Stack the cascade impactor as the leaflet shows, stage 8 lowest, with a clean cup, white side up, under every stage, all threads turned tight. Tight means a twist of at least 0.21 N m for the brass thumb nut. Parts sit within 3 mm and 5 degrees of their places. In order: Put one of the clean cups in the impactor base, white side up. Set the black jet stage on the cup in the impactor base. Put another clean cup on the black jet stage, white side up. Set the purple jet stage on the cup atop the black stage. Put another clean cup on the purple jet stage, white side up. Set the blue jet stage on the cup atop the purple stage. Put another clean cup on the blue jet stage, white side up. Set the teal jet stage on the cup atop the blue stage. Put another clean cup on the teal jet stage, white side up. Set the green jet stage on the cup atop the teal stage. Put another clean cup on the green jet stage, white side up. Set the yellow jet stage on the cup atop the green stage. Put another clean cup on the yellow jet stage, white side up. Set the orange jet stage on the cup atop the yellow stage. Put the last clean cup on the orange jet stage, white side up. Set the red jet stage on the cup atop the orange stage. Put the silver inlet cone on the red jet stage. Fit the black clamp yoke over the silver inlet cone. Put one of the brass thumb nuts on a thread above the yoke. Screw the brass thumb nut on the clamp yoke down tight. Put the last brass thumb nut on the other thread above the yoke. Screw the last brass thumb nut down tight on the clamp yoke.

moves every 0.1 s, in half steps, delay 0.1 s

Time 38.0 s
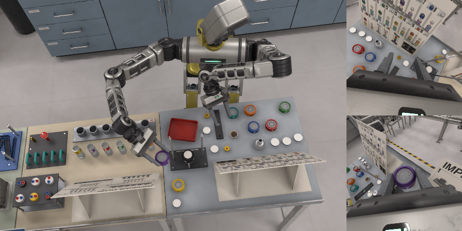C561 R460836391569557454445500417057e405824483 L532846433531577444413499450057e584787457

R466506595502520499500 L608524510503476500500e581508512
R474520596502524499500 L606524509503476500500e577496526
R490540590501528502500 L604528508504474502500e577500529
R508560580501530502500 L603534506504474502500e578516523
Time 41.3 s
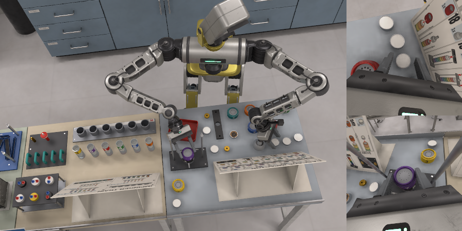C561 R487887410535557425409500458057e405841483 L593903428552582476458500409057e626826459

hold
hold
R498500501500502500513 L500502500500502500460
L500500500500502500460
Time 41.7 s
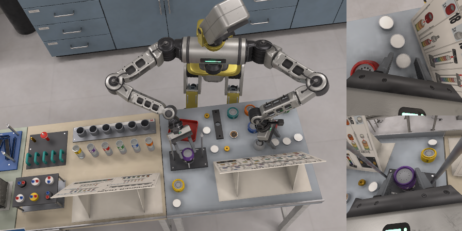C561 R486888410534557425409500458070e405841483 L593903428552582475457500410045e626826459

L500500500500500500460
L500500500500498500490
L500498500500500500490
R500490503 L498488501500502500490
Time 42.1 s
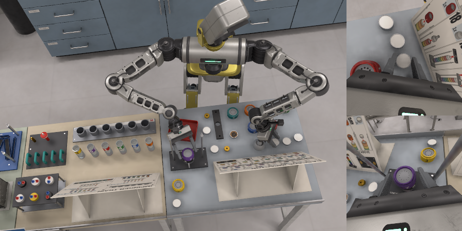C561 R486888410534557425409500459070e405842483 L593903428552582475457500410039e626826459

R500476506 L496474501
R501456510501504502500 L485458505500504500500
R500442516501506502500 L475444508500510500500
R502424524504510502500 L458432515500516497500
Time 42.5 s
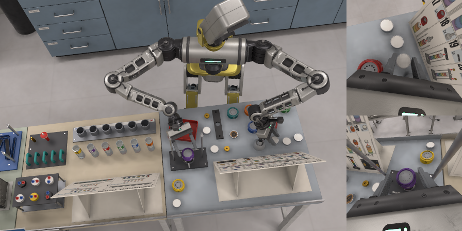C561 R486880412532557424408500461070e404838484 L590895429550582473453500412039e627822460

R503410531504516502504e503444495 L442426518500522497500
R502404536504520502500e512436490 L428430520500526500500
R496402535506522500500e513436494 L422438520501526502500
R487400535506524500500 L414448516500528500500
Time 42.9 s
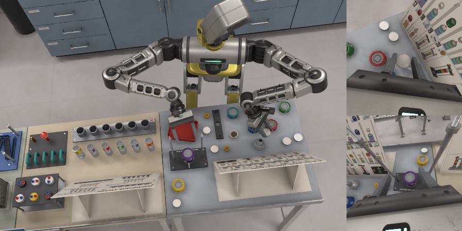C561 R486860419521560423403500474074e406825483 L575880433545582465438500421039e619814456

R475400532503524500500 L408456513500528500500e428460472
R457404524500524500500 L403466510500526500500e420464471
R438412517497522500500 L398476504500526500500e417476471
R419426507493516501500 L397488496500526500500e414486474
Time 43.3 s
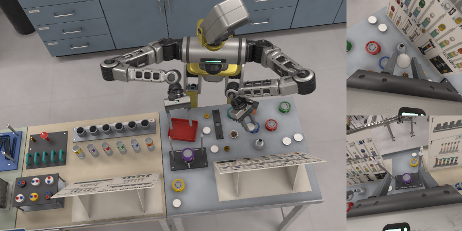C561 R477839424508560420400500491074e404816488 L554872435538581456424500435039e602807449

R407444499492512499500 L396494492501526502500e414492479
R400472491493508498500 L395500488501526502500
R396500486497506500500 L395504482500524500500
R398528477498512501500 L395508479498526501500
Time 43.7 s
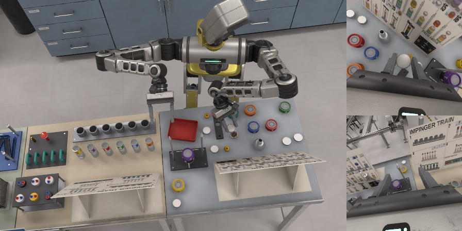C561 R456832423503557418400501497074e396822504 L532872432529582451413501450039e584806445

R406548473500520500500 L397508478498526501500
R420554474500524500500 L398512477501528502500
R432548476500522500500 L397514475501528502500
R450536482500518500500 L398518477498528501500e430516505
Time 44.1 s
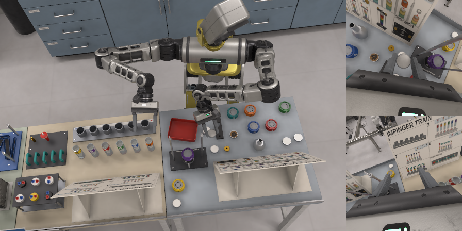C561 R439842417490556418401501512074e393828511 L510874427519582446405501468039e568810444

R467524489500512500500 L400520478498528501500e433516508
R484512493500506500500 L409522480498526501500
R495504497 L422522483498522501500
L441518487498518501500
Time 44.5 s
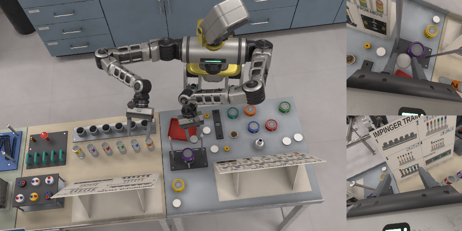C561 R434846415485557419402501518074e393829511 L490879423509582443401501486039e554814445

L461512491500512500500
L482506494501506502500
L495502497
hold
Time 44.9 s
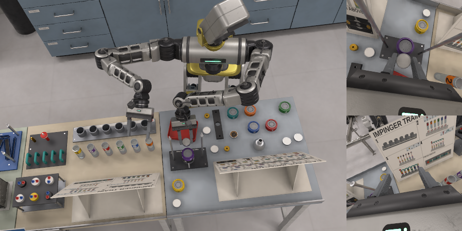C561 R434846415485557419402501518074e393829511 L485880421505582443400500492039e551816446

hold
L501500486
L504500470
L506500461
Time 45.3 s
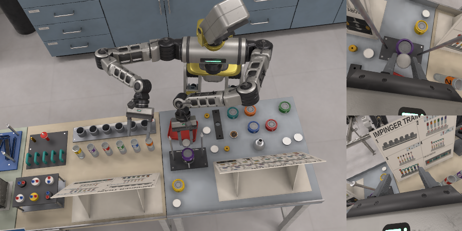C561 R434846415485557419402501518074e393829511 L485880418505582443400500492039e552817445

L506500458
L504502462
L501506470497500500500
L501510483
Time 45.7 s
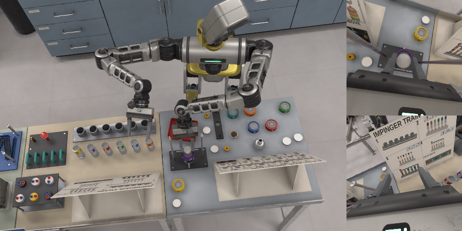C561 R434846415485557419402501518074e393829511 L486881410505582443400500492039e553819445

L500514494
L500512497
L499510498501500502513
hold
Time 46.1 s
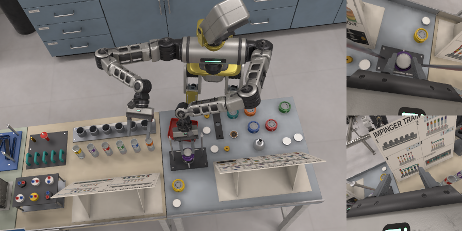C561 R434846415485557419402501518074e393829511 L486883409505582443400500492047e553820444

L500502500500500500500
hold
L501498502
L501488504
L501476507
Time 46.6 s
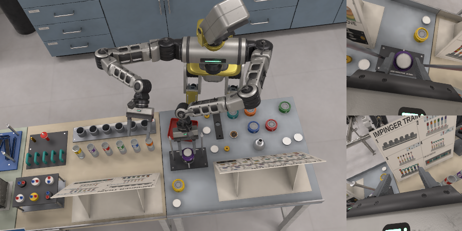C561 R434846415485557419402501518074e393829511 L486883410505582443400500492052e553820444

L504460517500498500500e505470506
L510450531500496500500e508460509
L526446549500492500500
R503500500 L545450559502490499504
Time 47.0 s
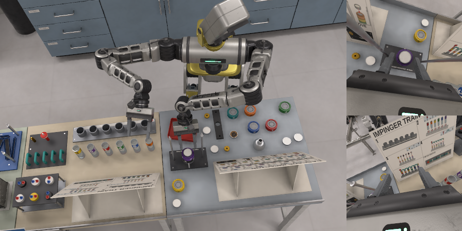C561 R434846415485557419402501518074e393829511 L489873416506582443401500489052e556812446

R513504502 L564456550503486500500
R524508506501500502500 L581462536503484500500
R542514509501496502500e507490478 L591466520503484500500
R562518510503492500500e510488468 L593468507504484499500
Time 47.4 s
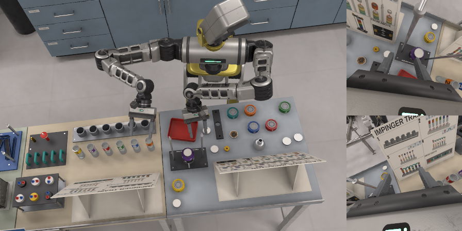C561 R439848416486557419401500517074e394828508 L504864425511582445402499479056e568806446

R583522511506488500500e515486450 L595474497504484499500
R603530512507482499500e522482439 L597478490503486500500
R613530511510476499500e526484433 L598482485503488500500
R612528514511474498500e531488431 L597482480503488500500
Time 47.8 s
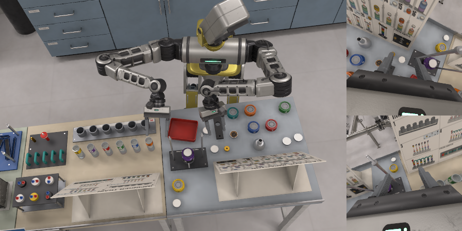C561 R460853419496561421400499504074e398825496 L525859424516584448405499469056e587803447

R612528514511470498500e535490433 L594484475503488500500
R612528517511466501500e539490435 L592484469503488500500
R612530520510466502500e542494435 L588480461503488500500
R610532524510466502500e547496436 L581474457503488500500
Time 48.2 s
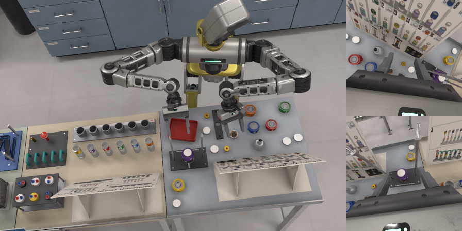C561 R484859423513567427402499481074e407823482 L545855417520585451408499461056e605804452

R610534527510464502500e550498439 L573472456503486500500
R608534528510464502500 L561472458503486500500
R605536531510464502500 L545478467503490500500
R604534532507466502500 L529484475503494500500
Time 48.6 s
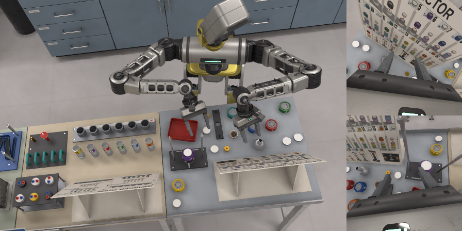C561 R507867430530573438410499456074e419824469 L558850409524586455412500453056e614805456

R604536532507468502500e571504447 L514490488500496500500
R604538532508470503500e578504449 L505496496
R604538532507470505500
R602540533507470505500
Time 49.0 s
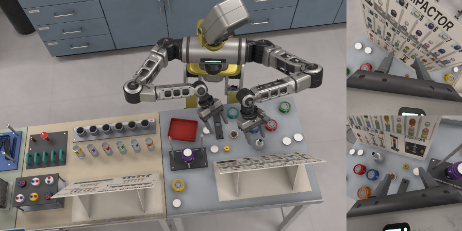C561 R530875437540577450422500437074e436826458 L560848407524586456413500451056e614805456

R601542532507470505500
R600544530505470506500e589522471
R599546529504470505500e584520478
R596546529504470505500e585524485
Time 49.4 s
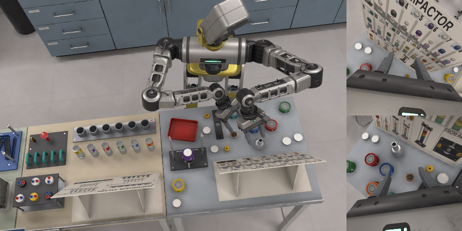C561 R551884444546581463438500421074e455830451 L560848407524586456413500452056e614805456

R585544525503472503500e572524491
R571540521501474502500
R551530514500480500500
R533520508500486500500
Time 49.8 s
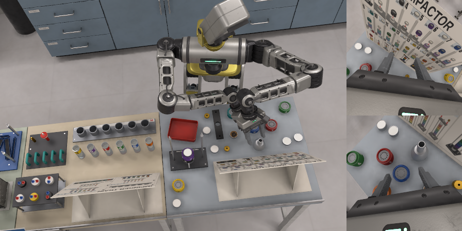C561 R567893449551582474454500411074e469835451 L560848407524586456413500452056e614805456

R517510504
hold
hold
hold
R502506499
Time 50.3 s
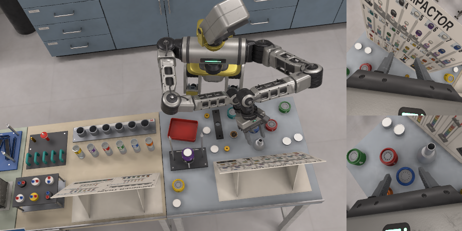C561 R569894449552582475457500410074e470836451 L560848407524586456413500452056e614805456

R502514499500498500500
R500520500
R500524500
R500526500
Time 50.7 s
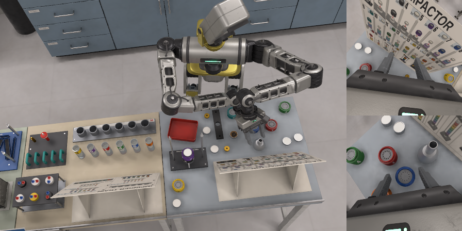C561 R569898449552582475457500410074e471839451 L560848407524586456413500452056e614805456

R501524502
R500518500
R500512500
hold
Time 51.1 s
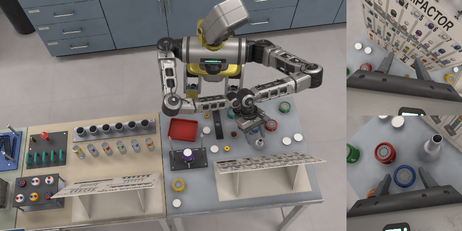C561 R569902449552582475457500410074e471841451 L560848407524586456413500452056e614805456

hold
R500500500502500499460
R500500500502500499460
R499500498500500500460
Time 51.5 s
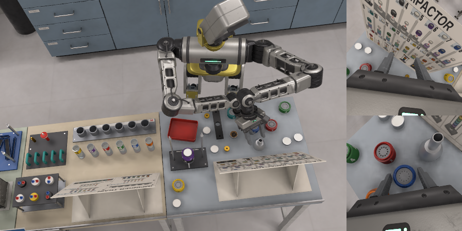C561 R569902449552582476457501410057e471842451 L560848407524586456413500452056e614805456

R499500498498500501490
R500498500500500500490
R499488498500500500490 L507508502
R493476498500502500500 L516518507500498500500
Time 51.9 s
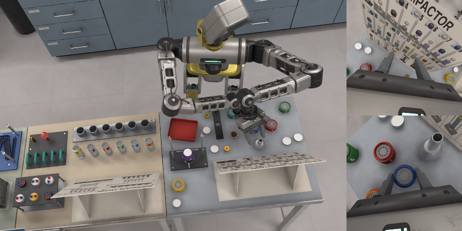C561 R569901449552582476457500410057e471841451 L560849407524586456412500452056e615806457

R479462494500508500500e482468497 L530532514500494500500
R461454489500516500500e467466499 L543544519499488498500e531516515
R435454479500526500500e448470500 L558560524499480498500e538520517
R414462474500532500500e433474505 L567570529499472498500
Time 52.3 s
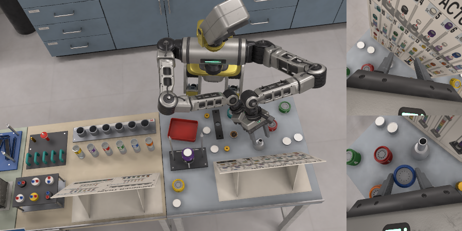C561 R561893446549582470447500415057e464835451 L569858411529586457417500444056e621810460

R403470473500536500500e426480509 L574580534499468498500
R398474474500538500500e422480514 L574578534497468497500
R397476475500538500500 L572576535497468497500
R395480476501538502500 L574580534500468497500
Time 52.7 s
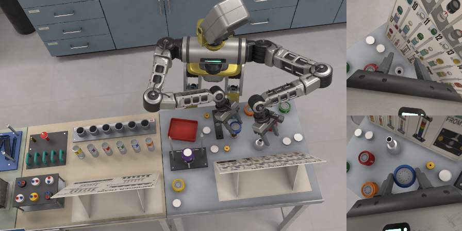C561 R539887441539582458426501432057e447831453 L585876419539585464433500426056e630819464

R394474475501538502500 L574574531497468497500e532532525
R391476475501538502500 L573576532496470495500
R390480470500538500500 L564568529499474496500
R393484468498538501500e432490540 L555560524499480496500
